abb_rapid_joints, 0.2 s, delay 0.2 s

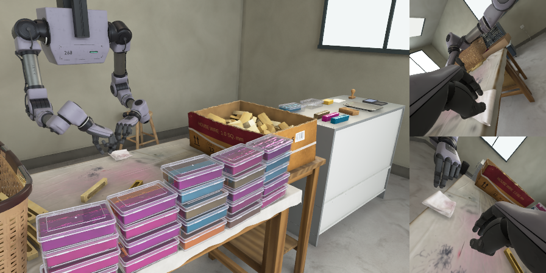R joints 13 2 84 -137 88 102, 458 -70 87, 2 8 -100, 17 98 8, 14, tips 15 32 124, 22 61 125, 5 61 125, -11 40 66, -27 37 60. L joints -28 6 103 -107 54 89, 294 73 54, 25 -36 -90, -45 78 -43, 15, tips 15 -32 124, 22 -62 125, 5 -61 125, -11 -40 66, -27 -38 60. Torso joints 432. Base. Camera 1687 -550 589, -73 61 -32, 63 77 2
T_ROB_R: MoveAbsJ [12.7,2.1,84.1,-136.9,88.5,101.8], vmax, fine, tool0;
T_ROB_R: g_MoveTo 14.2;
T_ROB_R: Set_thumb [14.9,32.1,124.1];
T_ROB_R: Set_index [21.7,61.4,125.3];
T_ROB_R: Set_middle [5.0,61.3,124.8];
T_ROB_R: Set_ring [-11.3,40.1,66.3];
T_ROB_R: Set_little [-27.0,37.2,59.6];
T_ROB_L: MoveAbsJ [-27.9,6.5,103.0,-107.2,54.0,88.7], vmax, fine, tool0;
T_ROB_L: g_MoveTo 14.9;
T_ROB_L: Set_thumb [15.3,-31.6,124.5];
T_ROB_L: Set_index [21.8,-61.7,125.2];
T_ROB_L: Set_middle [5.0,-61.3,125.2];
T_ROB_L: Set_ring [-11.3,-39.7,66.2];
T_ROB_L: Set_little [-27.0,-37.5,59.5];
Set_torso [431.7];
Set_base [0.0,0.0,0.0];

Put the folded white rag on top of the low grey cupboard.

T_ROB_R: MoveAbsJ [9.7,2.2,88.1,-136.7,89.2,102.6], vmax, fine, tool0;
T_ROB_R: g_MoveTo 14.3;
T_ROB_R: Set_thumb [14.9,31.4,124.5];
T_ROB_R: Set_index [21.6,61.4,125.3];
T_ROB_R: Set_middle [5.0,61.9,124.8];
T_ROB_R: Set_ring [-11.3,40.0,66.3];
T_ROB_R: Set_little [-27.1,37.1,59.5];
T_ROB_L: MoveAbsJ [-35.0,4.8,100.6,-87.7,46.0,73.1], vmax, fine, tool0;
T_ROB_L: g_MoveTo 14.6;
T_ROB_L: Set_thumb [15.3,-31.9,124.4];
T_ROB_L: Set_index [21.8,-61.6,125.2];
T_ROB_L: Set_middle [5.0,-61.2,125.2];
T_ROB_L: Set_ring [-11.3,-39.7,66.6];
T_ROB_L: Set_little [-27.0,-37.5,59.6];
Set_base [-0.1,0.0,0.0];
